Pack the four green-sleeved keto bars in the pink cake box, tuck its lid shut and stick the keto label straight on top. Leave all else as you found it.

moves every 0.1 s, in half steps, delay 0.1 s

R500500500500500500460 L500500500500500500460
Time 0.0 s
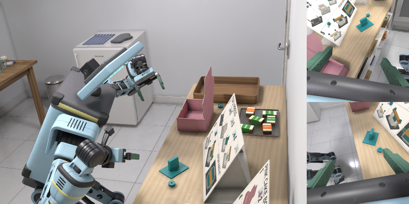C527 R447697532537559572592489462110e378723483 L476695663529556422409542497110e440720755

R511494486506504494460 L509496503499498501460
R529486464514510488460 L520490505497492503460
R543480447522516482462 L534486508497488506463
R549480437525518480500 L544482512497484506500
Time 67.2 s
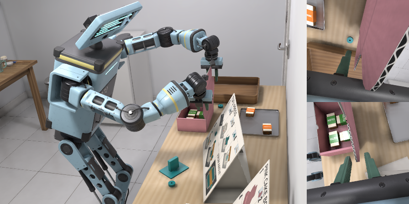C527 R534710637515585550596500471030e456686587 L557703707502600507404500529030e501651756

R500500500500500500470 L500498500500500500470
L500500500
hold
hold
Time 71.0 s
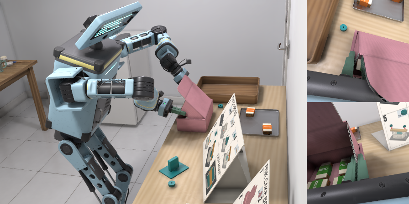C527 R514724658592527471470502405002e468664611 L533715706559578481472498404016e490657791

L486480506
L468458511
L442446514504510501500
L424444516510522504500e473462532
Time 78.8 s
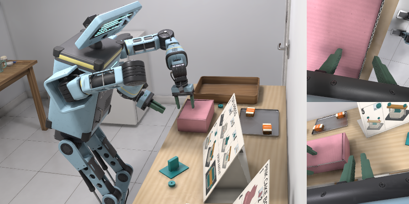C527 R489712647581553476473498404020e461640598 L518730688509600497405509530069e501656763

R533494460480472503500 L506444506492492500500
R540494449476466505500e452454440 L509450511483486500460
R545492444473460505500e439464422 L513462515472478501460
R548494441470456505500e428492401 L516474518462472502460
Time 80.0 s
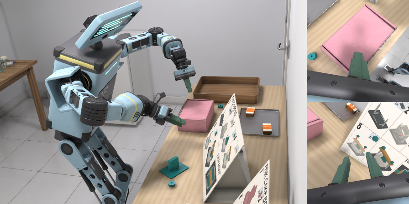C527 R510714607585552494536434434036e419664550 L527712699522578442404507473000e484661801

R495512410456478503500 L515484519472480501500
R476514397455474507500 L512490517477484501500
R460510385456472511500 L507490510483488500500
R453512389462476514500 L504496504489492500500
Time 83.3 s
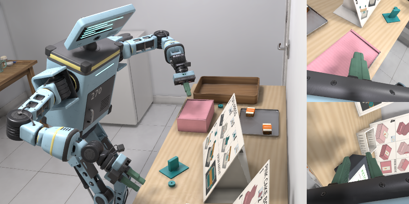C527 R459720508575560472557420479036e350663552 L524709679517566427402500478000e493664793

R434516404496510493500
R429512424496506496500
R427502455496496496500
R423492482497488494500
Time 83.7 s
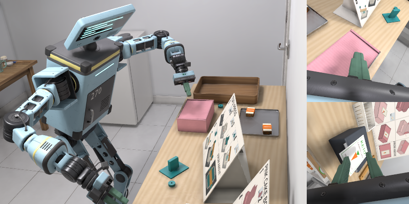C527 R444722492577556469552417479036e344666554 L524709679517566427402500478000e493664793

R432486499497488494500
R449484507498488496500
R472492506
R490498502
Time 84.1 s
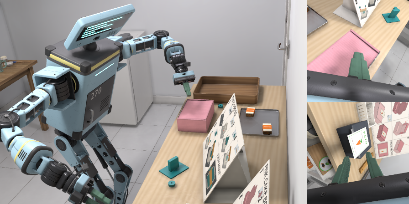C527 R433720492581553474551415484036e336666557 L523709679517566426402500478000e493664793

R501500501
hold
hold
R510510498
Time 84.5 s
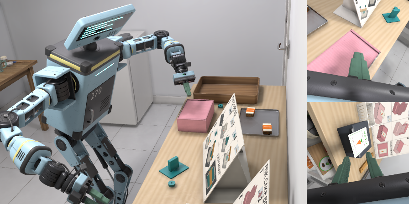C527 R433720492581553475551415484036e335666557 L524709679517566427402500478000e493664793

R524522498
R534530496500498500500
R538532495
R539532491
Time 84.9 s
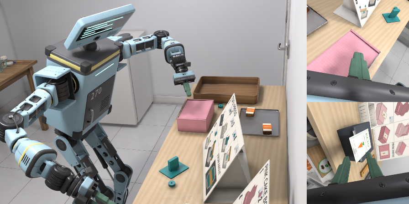C527 R439725492581553476551415485036e342667554 L524709679517566427402500478000e493664793

R539530491
R534524491
R527516492
R514502494
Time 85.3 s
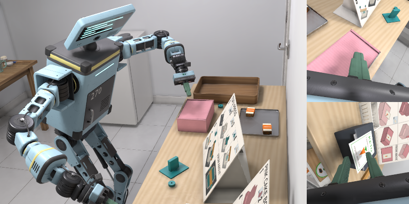C527 R447731490581553476551415485036e351669552 L524709679517566427402500478000e493664793

R506490497499500501464
R500486500
R500488500
hold
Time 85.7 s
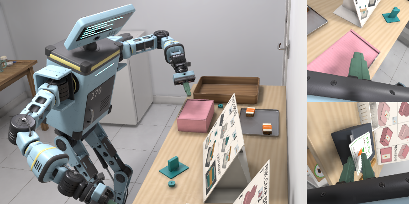C527 R448729490581553476551415485009e351669552 L524709679517566427402500478000e493664793

R500498500
hold
hold
R500474500 L516502515500506500500
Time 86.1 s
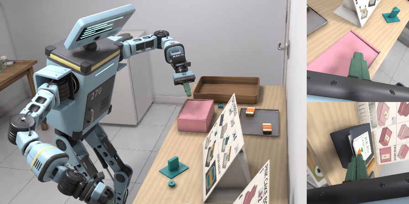C527 R448728489581553476551415485000e351668552 L524709679517566427402500478000e493664793

R500444503501500499500 L533502529501512499500
R500414503 L549502544503518500500
R503400511 L558502552503522500500
R521422545 L556504551501522501500
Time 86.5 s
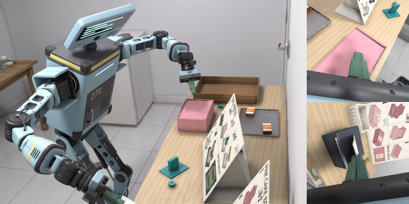C527 R448714490581553475551415485000e348665553 L532709686509567426401500488000e492665795

R537454580 L551504545501520501500
R545478598501498499500 L541502536501516499500
R546490602 L530500526501512499500
R545498606 L519502518500508500500
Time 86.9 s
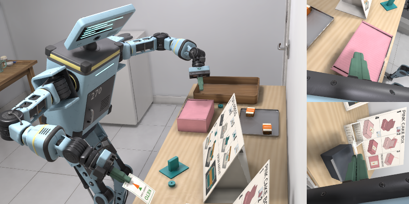C527 R455705507581554476551416485000e342664554 L542710695498567426400500502000e492667794

R547500611501500501500 L510500510
R550500613
R552500619501500501500
R554500623501498501500e549482486
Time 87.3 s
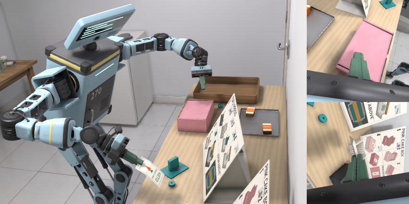C527 R467704535580554475552416485000e346663553 L543710697496567425400500505000e493668794

R553500622
R554498620501500501500
R554504623
R554500623
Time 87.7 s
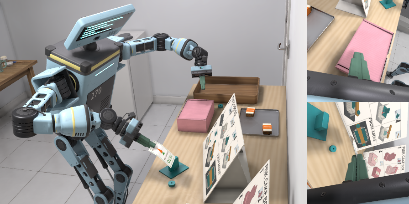C527 R478704558580555476552416484000e358660551 L543710697496567426400500505000e493668794

R553500622500500503500e615486504
R553500622e626482515
R554498623e628488525 L500500500
R554500623e630494538
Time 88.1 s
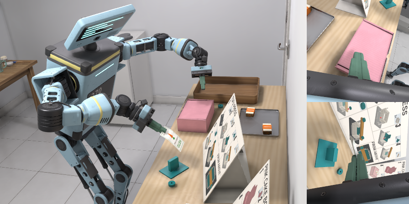C527 R491704589580555475553417484000e389657553 L543710697496567426400500505000e493668794

R554498623e630490552
R553500622500502503500e629484565
R555498622e622486575
R554500623e614496586
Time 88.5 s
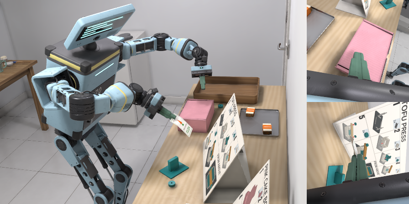C527 R503704616579556475554417483000e418655567 L543710697496567426400500505000e493668794

R554498623e601500594
R553498625e592504601
R553500622e580508607
R553498622e569508610
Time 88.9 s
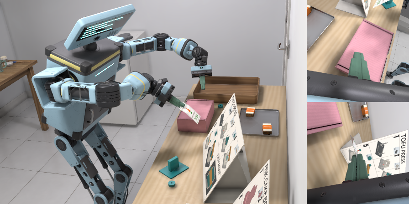C527 R513704640579556475554417483000e434655583 L543710697496567426400500505000e493668794

R553498625
R552498619
R546496605501500501500
R539498590
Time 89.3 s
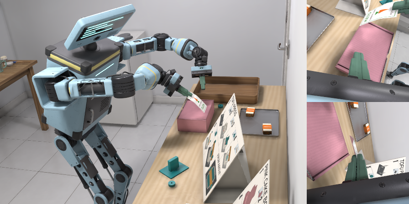C527 R525703666578557475554418483000e448657608 L543710697496567426400500505000e493668794

R531498569500498500500
R523498552
R513500527
R504500507
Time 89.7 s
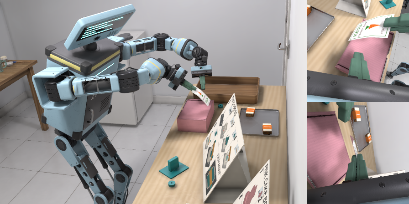C527 R530703681578558475555418483000e451659625 L543710697496567426400500505000e493668794

hold
hold
R493520499500502500500
R484540496
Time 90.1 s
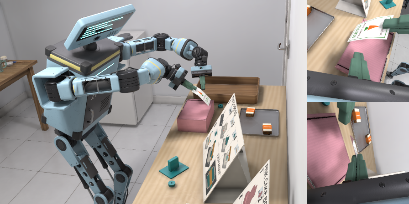C527 R530703680578557475555418483000e451659626 L543710697496567426400500505000e493668794

R479548499500502500500
R479548499 L500502494
R476548505 L498512476
R475548506 L495524456
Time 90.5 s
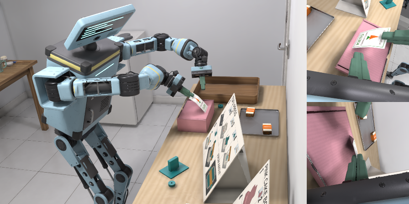C527 R526714680578557474554418482000e451664626 L543710696497567426400500505000e493668793

R476548508 L494534442500502500500
R480546506 L493538435e524508454
R483544506 L490542435500502500500
R486538503 L489542442
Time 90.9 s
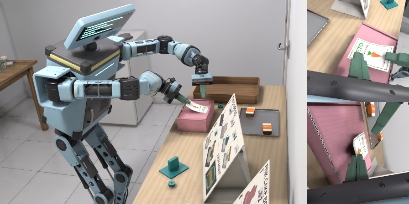C527 R521724682578557474554418482000e451670627 L542718683495567426400500506000e497671785

R492524503 L486544456
L489532471
R499504501 L495518485
R499504501500500503500 L498506496
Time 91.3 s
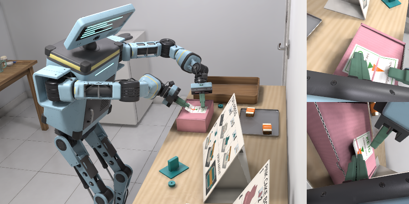C527 R520728682578556474554417482000e451672627 L540726674495567426400500506000e500674778

hold
hold
hold
L500504500
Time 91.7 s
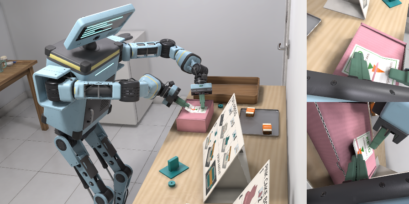C527 R520728682578557474554417482000e451672628 L540726674495567426400500506000e500674778

L500510500
L500512500
L501510501
R500500500500500500500 L500500500
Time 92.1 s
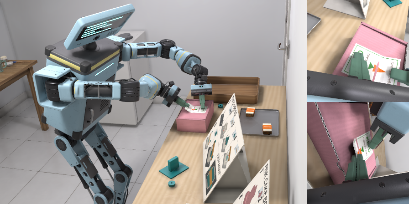C527 R520728682578556474554417482000e451672628 L540727674495566425400500506000e500675778

hold
hold
hold
hold
hold
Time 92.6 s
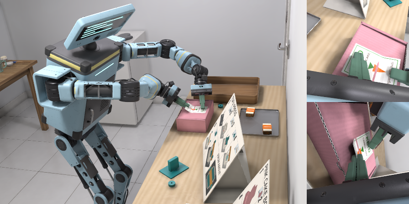C527 R520728682578556474553417482000e451672628 L539727674495567426400500506000e500675778

L503506500
L503512500
hold
L499510501
L493498504
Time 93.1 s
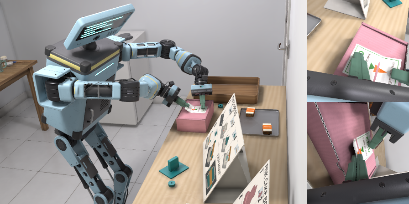C527 R520728682578556474553417482000e451672628 L540727674496566425400500506000e500675777

L483488506
L465484511
L454492517
L465508514
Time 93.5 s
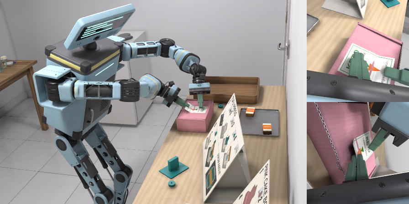C527 R520728682578556474553417482000e451672628 L536725675495567426400500506000e499674781

L483518506
L494520503
R501500499500500500512 L500514500
R504496498 L500510500
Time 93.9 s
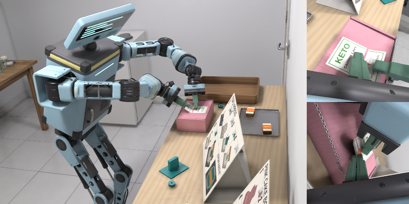C527 R520728682578556474553417482000e451672628 L531728677496567426400500506000e498674784

R504492498
R494486503
R480482506
R465472514
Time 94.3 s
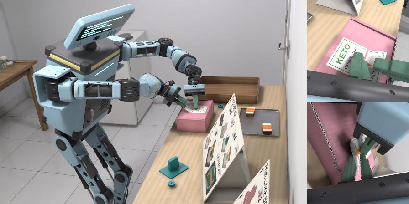C527 R520726682578556473554417482012e451672627 L531728677496566425400500506000e498674784

R456464514500498500500 L497508503
R457452490502492504500 L494494503
R462440464502484507538 L490478504
R463430449502480510500 L470472508
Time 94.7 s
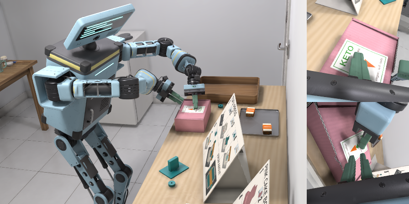C527 R511718683578557476555418483012e451667623 L530727678495567426400500506000e497674784

R462430450502478510500 L451486514
R468442461502482507500 L459508514
R478460474500488506500 L480526509
R490480485 L494530503
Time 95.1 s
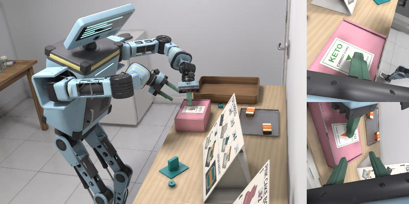C527 R503703673577562489562422492050e445655602 L522725680496567426400500506000e495672789

R498494493500498503500 L500522500e503502494
L497512500
R501502499500500500500 L499508501
L503488506
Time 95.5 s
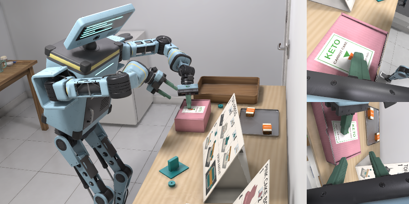C527 R502701671577564491563423493050e444654601 L522728680496567426400501506000e495672789

L506462511501500501540
L510430521500500500540
R499498501 L514418535501500499540
L518414550501500499530
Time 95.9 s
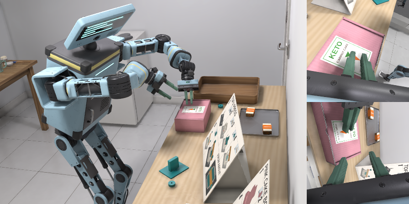C527 R502701671577563491563423493050e444654601 L524718684496567426400500506028e492668794

L520418563
L519428562
L517440552
L512456536
